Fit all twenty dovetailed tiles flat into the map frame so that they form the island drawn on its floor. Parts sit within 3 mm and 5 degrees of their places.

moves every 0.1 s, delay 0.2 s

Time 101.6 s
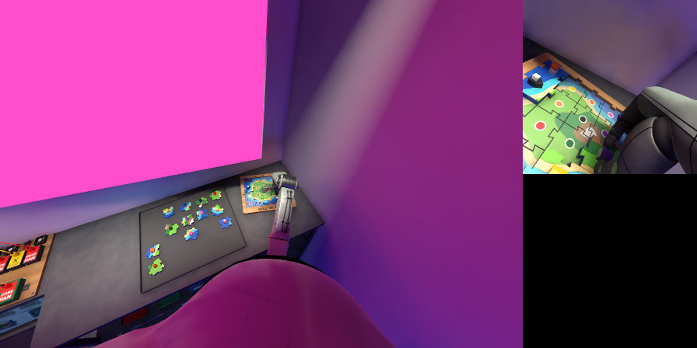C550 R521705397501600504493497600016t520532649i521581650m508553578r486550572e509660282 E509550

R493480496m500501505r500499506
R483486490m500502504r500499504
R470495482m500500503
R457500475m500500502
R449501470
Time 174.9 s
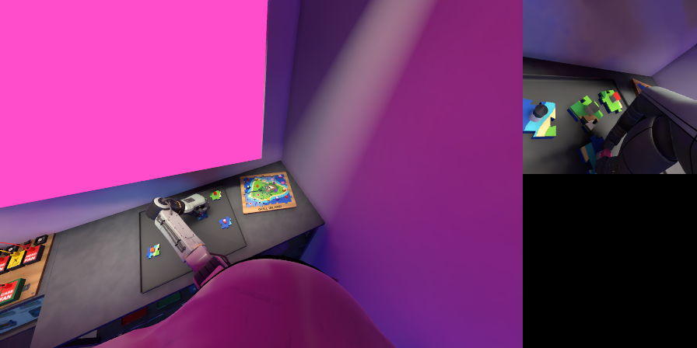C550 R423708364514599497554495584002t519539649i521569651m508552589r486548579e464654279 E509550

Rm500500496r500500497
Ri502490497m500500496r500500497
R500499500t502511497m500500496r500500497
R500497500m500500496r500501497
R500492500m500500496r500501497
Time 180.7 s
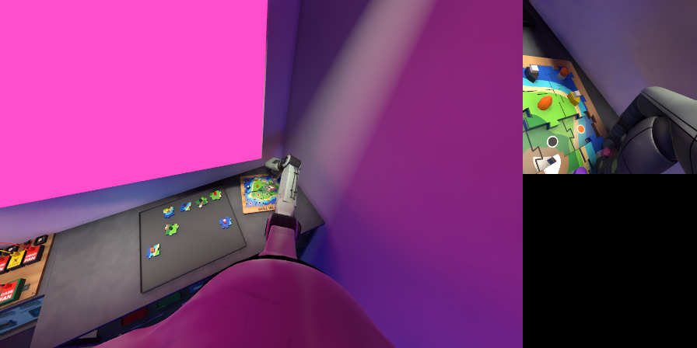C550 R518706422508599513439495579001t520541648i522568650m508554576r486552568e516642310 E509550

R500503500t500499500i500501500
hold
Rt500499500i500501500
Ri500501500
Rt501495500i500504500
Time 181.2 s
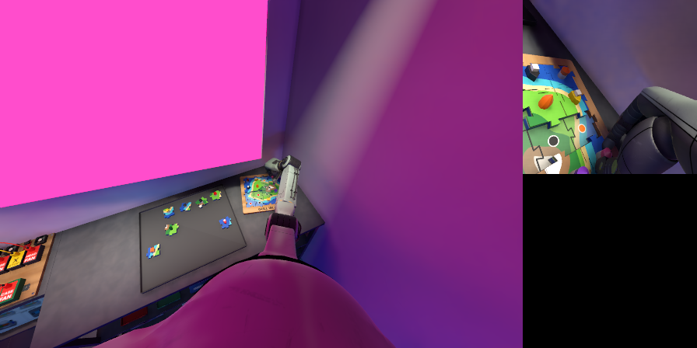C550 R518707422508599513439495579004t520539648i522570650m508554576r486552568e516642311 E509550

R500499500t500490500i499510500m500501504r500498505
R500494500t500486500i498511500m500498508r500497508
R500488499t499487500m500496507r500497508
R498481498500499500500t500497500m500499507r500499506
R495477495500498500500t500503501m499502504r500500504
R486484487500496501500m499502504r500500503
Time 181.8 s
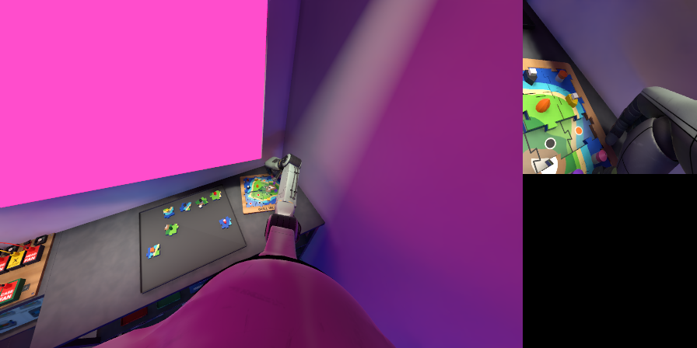C550 R517702421508599513438495579022t519525648i520582650m508551584r486549577e516642309 E509550

R477494478499494501500t500503500
R466500467498491502500
R458500460497489502500m500499502
R453501457497487502500
R452500456497487502500
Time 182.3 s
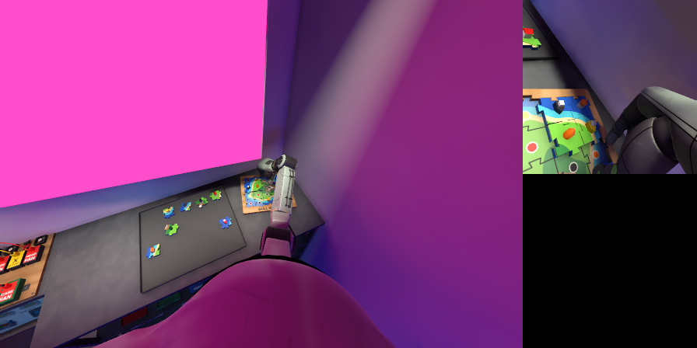C550 R502698407504599512428495570019t520530649i520582650m508553588r486549579e510651298 E509550

R451501456497487502500
R450501458496487502500
R450501459496487502500
R450501459496486502500
R449501459496486502500
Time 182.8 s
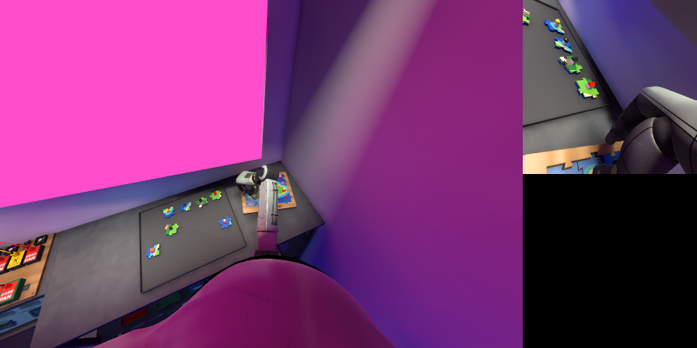C550 R475698384499600508414496550018t520530648i520582650m508552589r486549579e502659284 E509550

R449501460496487502500
R449502461496487502500
R449502462496487501500
R448502462496487501500
R447502463496487502500
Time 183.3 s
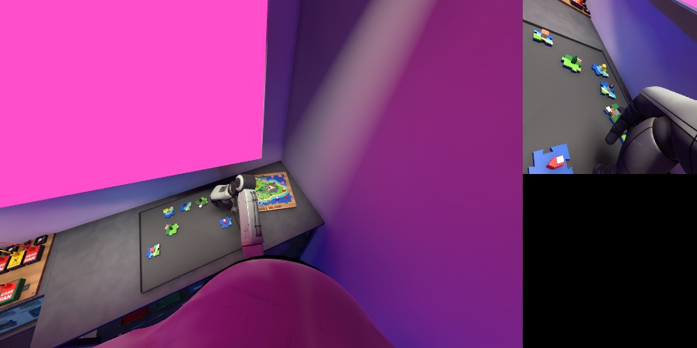C550 R446699362497600501404497527018t520530648i520582650m508552589r486549579e495663276 E509550

R447503464497487502500
R447503464497487501500
R447503465496487500500
R446503466496487500500
R445503467496487501500
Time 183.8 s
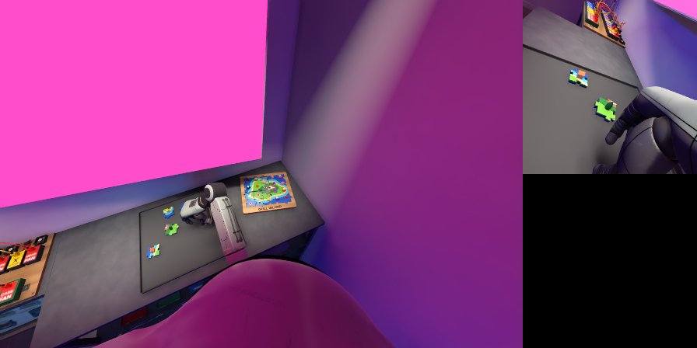C550 R420700343497600495400497505018t520530648i520582650m508552589r486549579e488663273 E509550

R445502468497488501500
R446501469497488501500
R447501470497488500500
R454501474497489500500
R464500480498492501500
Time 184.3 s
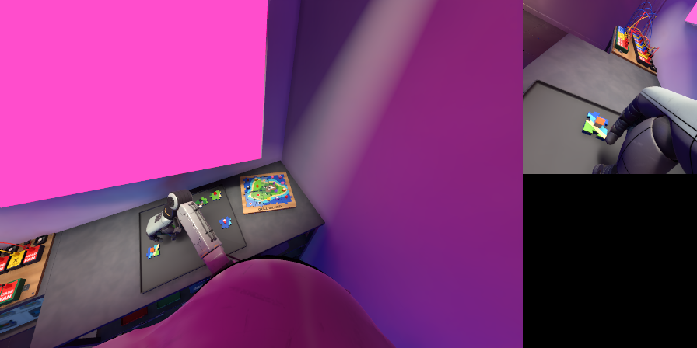C550 R387701324500599488402498479018t520530648i520582650m508552589r486549579e471657278 E509550

R477500488499495501500
R489500495499498501500
R496500499
R499499500
R500500500500500500500
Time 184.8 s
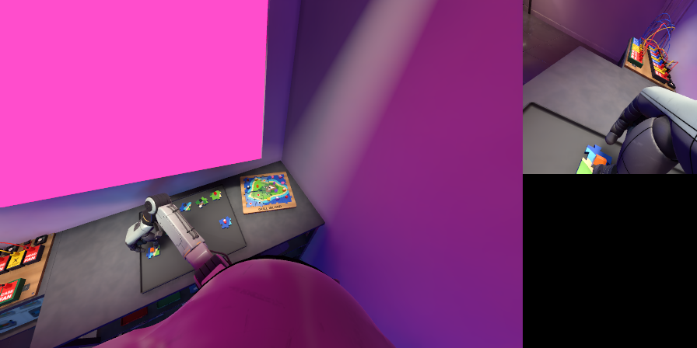C550 R376701318501599486404497471018t520530648i520582650m508552589r486549579e464654280 E509550

hold
R500501500t500501500i500498500
R501507500t499504500i500494500
R501514501
R500515501t500504500i501494500
R500512500t500504500i501494500
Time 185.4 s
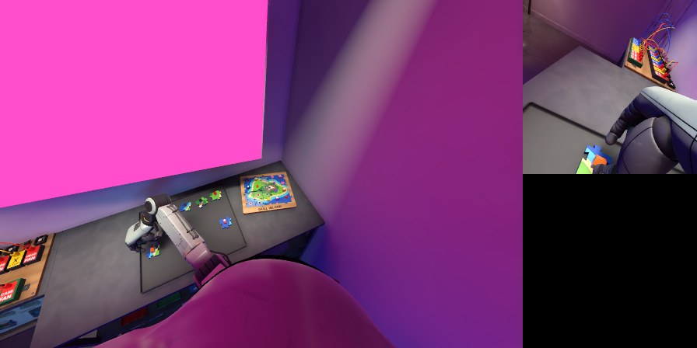C550 R376704318501599486404497471014t519532648i520579650m508552589r486549579e464654280 E509550

R500507500t500504500i500494500
Rt500504500i500494500
R500500500t500504500i501494500
Rt500504500i501494500
Rt500502499i500496498
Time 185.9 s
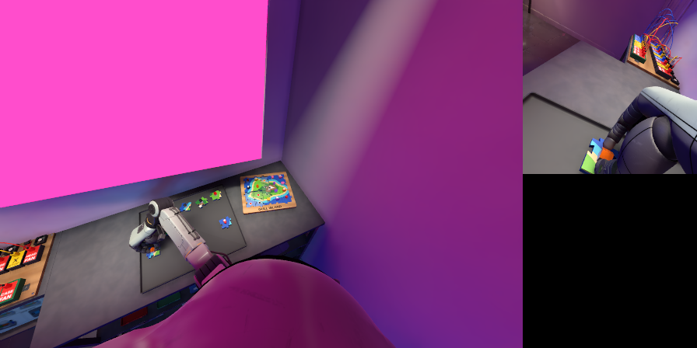C550 R376708318501599486404497471005t519537649i521571651m508552589r486549579e464654280 E509550

Rt501507498i501492497m500500497r500500498
Rt501511496i502489495m500500496r500500496
hold
Rt501512497i502489497m500500496r500500496
Rm500500496r500500497
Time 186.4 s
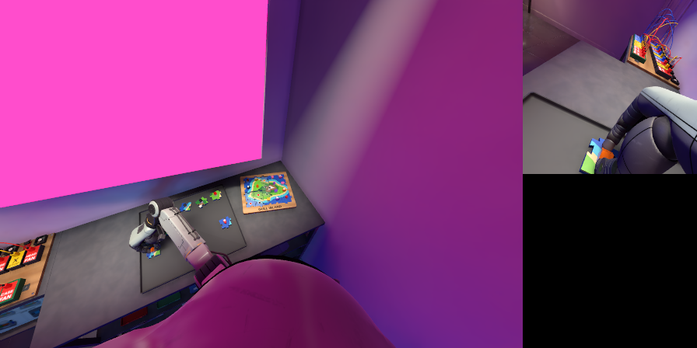C550 R376708318501599486404497471003t519538648i522568650m508552587r486549578e464654280 E509550

R500498500r500500497
R500496500m500500496r500501497
R500492500
R500486500t502511497m500500496r500501497
R500479500
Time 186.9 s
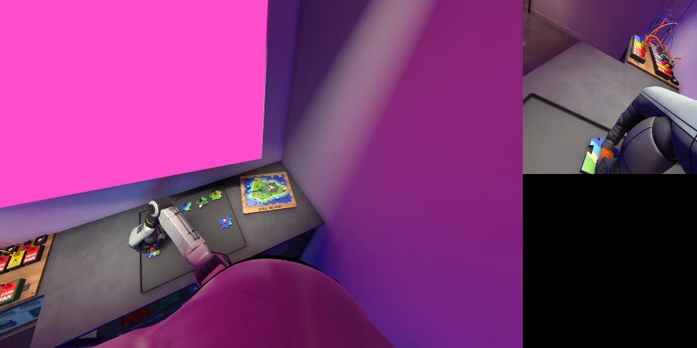C550 R376707318501599486404497471002t519539648i522568651m508553581r486549572e464654280 E509550

R500476500m500501497r500501497
R500478500
R500484500
R500492500
hold
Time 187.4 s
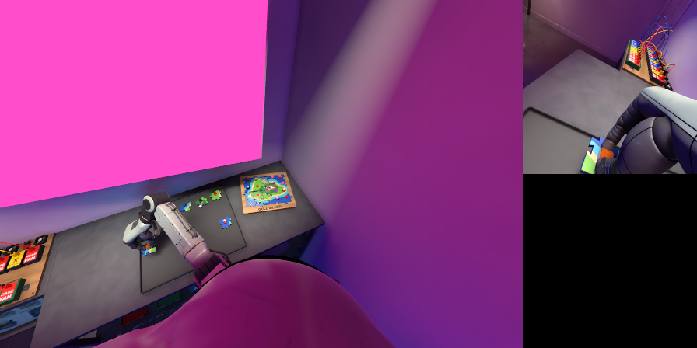C550 R376696318501599486404497471003t519539648i522568651m508554577r486551568e464654280 E509550

hold
hold
hold
R503499502500501500500
R507499505500503500500
R517500513500509500500
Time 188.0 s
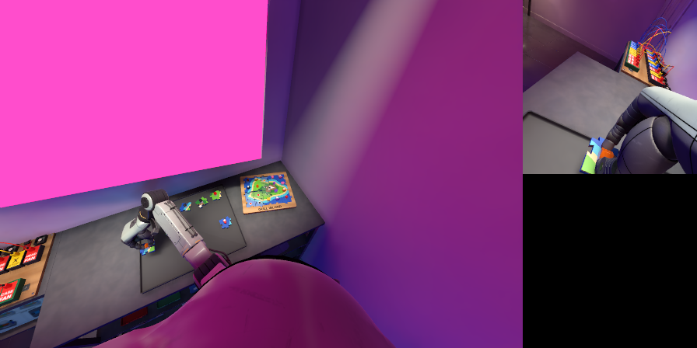C550 R376695318501599486404497471003t519539648i522568651m508554577r486551568e464654280 E509550

R528500522500516499500
R538500531500522499500
R545500537500526499500
R549500539500528498500
R550500540501528498500
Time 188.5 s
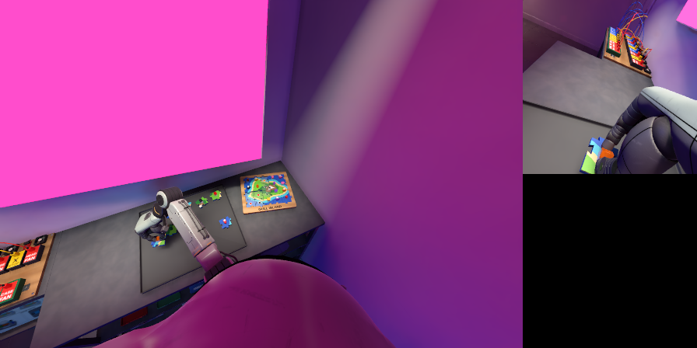C550 R388695327499599486400498494003t519539648i522568651m508554577r486551568e473658278 E509550

R550500540501528498500
R550500540500528497500
R549500540499528497500
R547500539500527498500
R540503532500523498500t503511497m500500499r500501499
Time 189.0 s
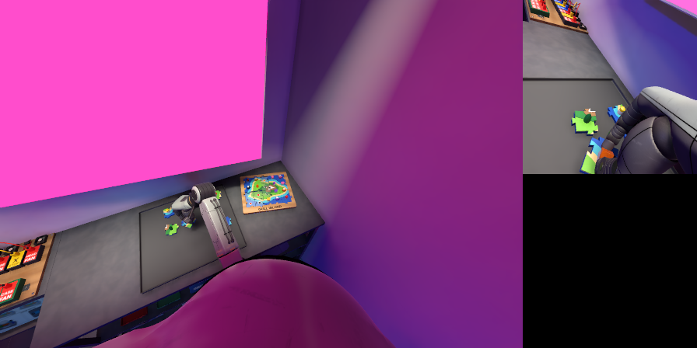C550 R419695351494599487414501551003t519539648i522568651m508554577r486551568e487663273 E509550

R530507524500517498500
R517517515501510499500
R507527506501505499500
R502525501
R500516500
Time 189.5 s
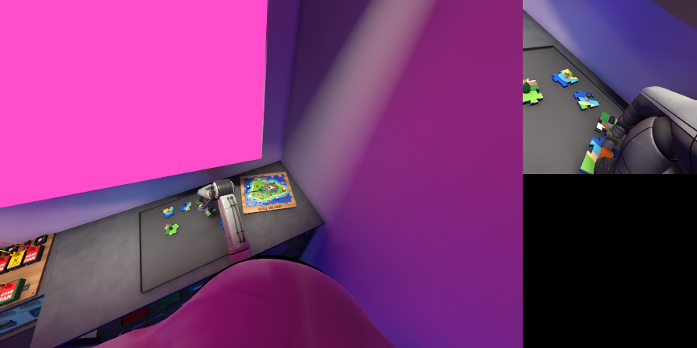C550 R435700365491599489435503576003t520539648i522568651m508554576r486552567e491663272 E509550

R500511500
R500507500
R500504500
hold
hold
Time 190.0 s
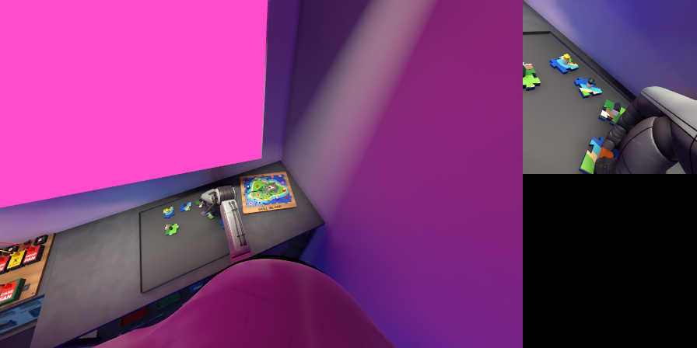C550 R436708365492599489436503577003t520539648i522568650m508554576r486552567e491664271 E509550

hold
R500501500t501506498i501495498
R500503500t499500500i500499500
Rt500499500i500501500
R500501499
Rt501499500i500501500
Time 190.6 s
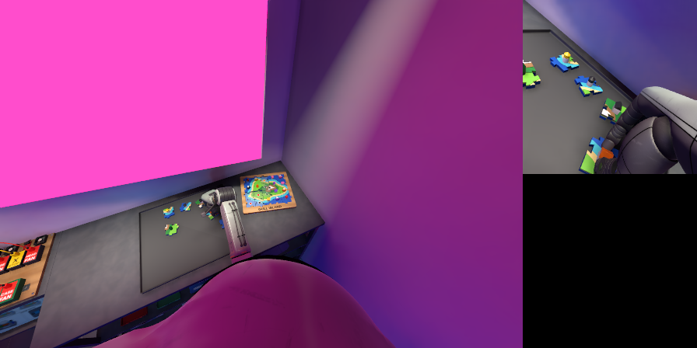C550 R436709365492599489436503577004t520538648i522569651m508554576r486552567e491664271 E509550

Ri500501500
Rt500495500i499505500m500500501r500500501
R500498500t499492500i498511499m500500502r500498506
R500494500t499491500i498512499m500499509r500496508
R500488500t500495500m500499506r500497508
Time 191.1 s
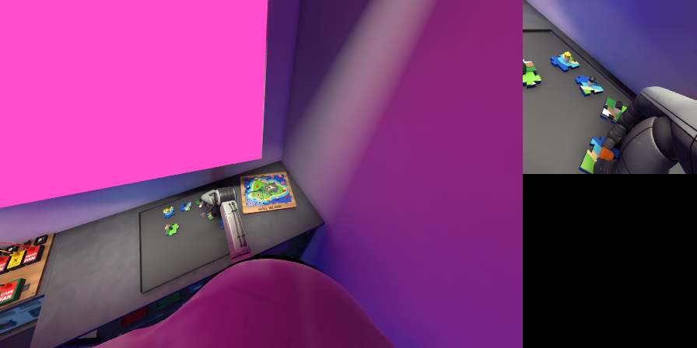C550 R436709365492599489436503577010t520534649i522572651m508554576r486552567e491664270 E509550

R501480500501498502500t500499500m500497506r500499507
R501475499503496503500t500502500m500498505
R502483499503497503500m500499504
R501496499501498502500
R500504500i500499500m500501502r500500501
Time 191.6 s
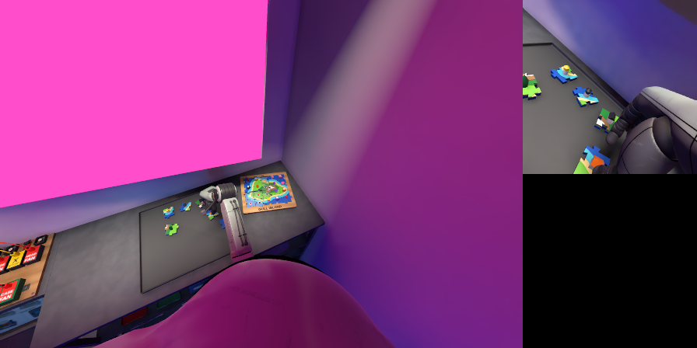C550 R436699365489599493433498574018t520529649i520583650m508550587r486548579e492664270 E509550

R500507500500499501500m500501502
R500505500
R500502500m500501502
Rm500501501
hold
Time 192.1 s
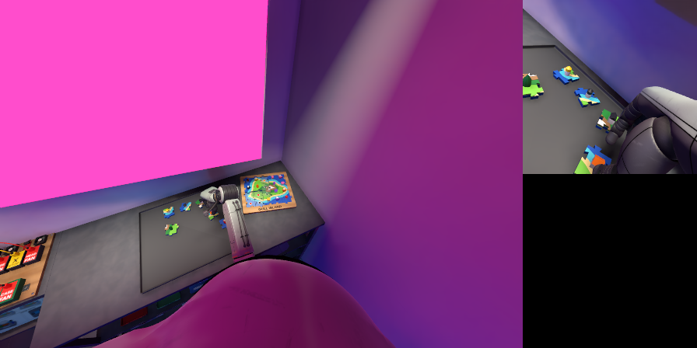C550 R436701364487599493432497573018t520530649i520583650m508551589r486548580e493664270 E509550

R500501500500501500500t500501500
R500508499500504500500t499505500i500496500
R500514498500507500500
R500515498500505500500t500504500i500496500
R501513499t500504500i500496500
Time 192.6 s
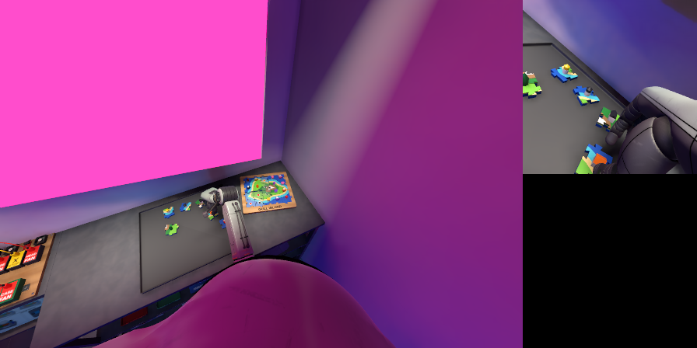C550 R436704364487599493435497576015t519532649i520581650m508552589r486548580e493664269 E509550

R501507501t500504500i500496500
R500503501t500504500i500496500
Rt500504500i500496500
Rt500504500i500496500
Rt500504500i501496500
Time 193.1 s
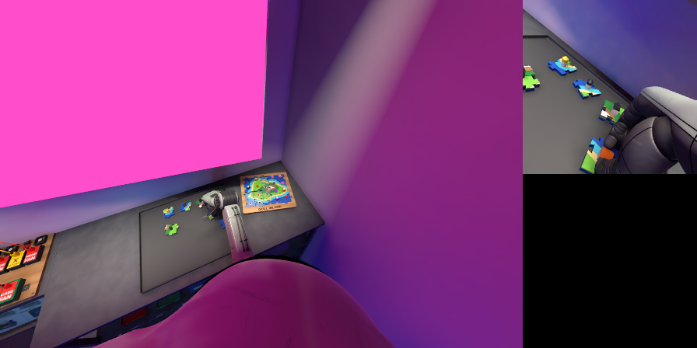C550 R436708364487599493437497578006t519538649i521575650m508552589r486548580e493665267 E509550

Rt500499500i500499500
Rt501504499i501496499m500500499r500500499
Rt501508497i501492497m500500496r500500497
Rt501512496i502489496r500500496
Rm500500496
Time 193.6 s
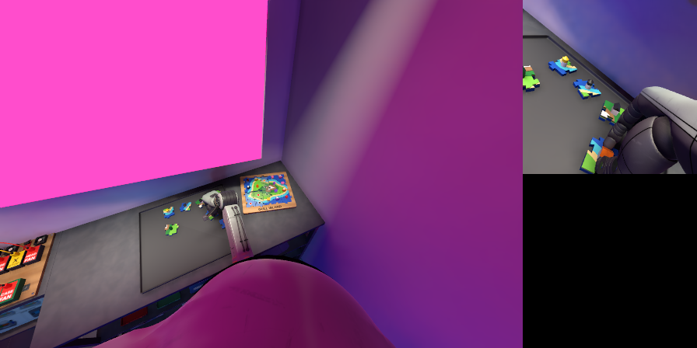C550 R436708364487599494437497578003t520540649i521572650m508552589r486548579e493665267 E509550

R500498500m500500496r500500496
R500496500m500500496
R500492500m500500496r500500497
R500486500m500500496r500501497
R500479500
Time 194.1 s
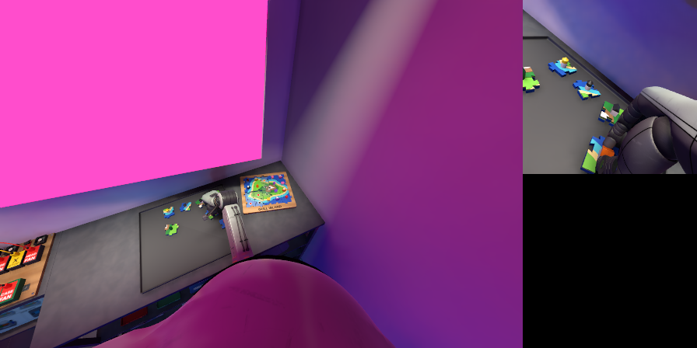C550 R436707364487599494437497578001t520542648i522571649m508553582r486548573e493665267 E509550

R500476500m500500497r500501497
R500478500
R500484500m500501497r500501497
R500492500
R500497500
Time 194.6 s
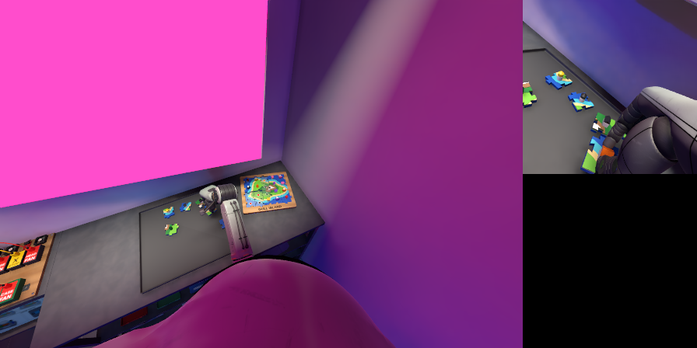C550 R436696364487599494437496578001t520542648i522571649m508553577r486550569e492664268 E509550

Rt502510497r500502499
hold
hold
R503500501500501500500
R509500503500502500500
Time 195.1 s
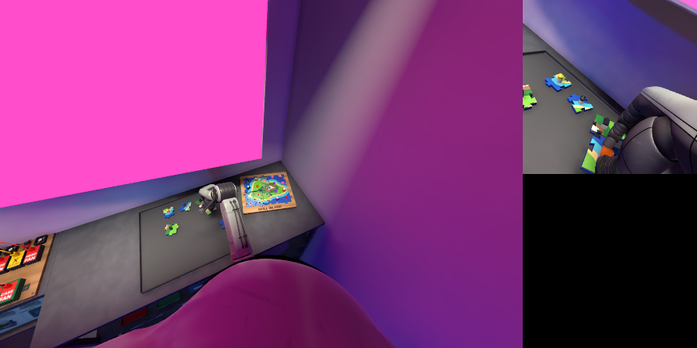C550 R436695364487599494437497578002t520542648i522571649m508554576r486552567e492664269 E509550

R522500508500505499500
R535500513500509499500
R546500520499512500500
R554500526499513499500
R557500531499514499500
